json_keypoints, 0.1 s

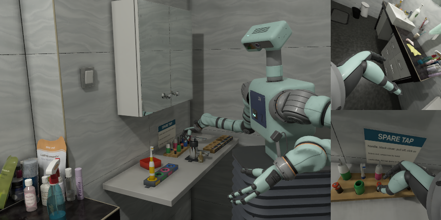R 349 -643 826, 48 33 -81, 58 -82 0, 12, tips 13 22 104, 13 56 105, 5 37 63. L 294 456 1034, 64 -68 -37, -52 -73 45, 81, tips 13 10 103, 18 -89 104, 3 -89 105. Base. Camera 510 1225 1401, -3 -98 -19, -100 3 -3
{"right": {"points": [292.0, -683.0, 923.7, 339.9, -629.8, 826.1, 358.3, -655.8, 826.1], "thumb": [13.0, 22.1, 104.2], "index": [13.2, 56.5, 105.0], "middle": [5.3, 36.6, 62.8]}, "left": {"points": [218.1, 537.1, 1078.1, 268.4, 419.1, 1056.8, 320.4, 492.3, 1011.4], "thumb": [12.7, 10.3, 103.3], "index": [17.8, -89.0, 104.3], "middle": [3.4, -89.5, 105.3]}, "base": [0.0, 0.0, 0.000]}

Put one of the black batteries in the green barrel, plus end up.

{"right": {"points": [297.7, -678.4, 913.5, 345.5, -625.3, 815.8, 363.9, -651.4, 815.8], "thumb": [13.1, 22.0, 104.2], "index": [13.1, 56.7, 104.9], "middle": [5.3, 36.6, 62.9]}, "left": {"points": [218.1, 537.2, 1078.1, 268.4, 419.1, 1056.9, 320.4, 492.3, 1011.4]}, "base": [0.0, 0.1, 0.000]}
